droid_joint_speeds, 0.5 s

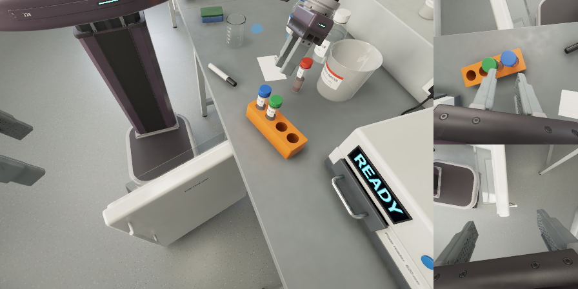R joints -6 33 10 99 27 40 54, 474 -80 1065, 0 29 -96, 93 35 11, 94. L joints 56 51 2 103 34 46 -9, 336 435 979, 19 -44 -88, -94 17 -29, 31. Torso joints 818. Camera 704 160 1344, -48 13 -87, 28 96 -2

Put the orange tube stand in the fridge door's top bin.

[0.18, -0.01, 0.01, 0.00, 0.01, -0.01, -0.01, 0.00, -0.56, 0.26, -0.07, -0.46, -0.81, -0.24, -0.20, 0.67, 0.000]
